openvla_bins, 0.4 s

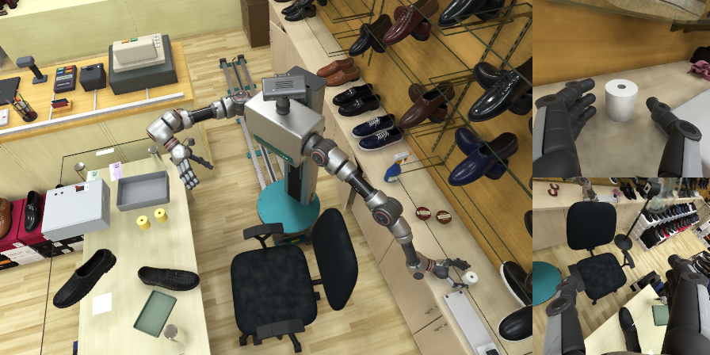R -257 -11 1334, 67 72 17, -30 47 -83, 126, tips 0 -75 145, 23 74 147, 0 74 147, -23 74 147. L 925 461 1572, 95 29 -9, -29 79 -54, 75, tips 0 47 145, 23 -46 147, 0 -46 147, -23 -46 147. Base. Camera 1631, -5 -58 -81

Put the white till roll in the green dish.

128 128 128 128 128 128 255 128 128 128 128 128 128 128 128 128 128 128 128 146 133 124 128 128 128 118 128 125 128 128 135 128 128 135 128 128 135 128 128 128 128
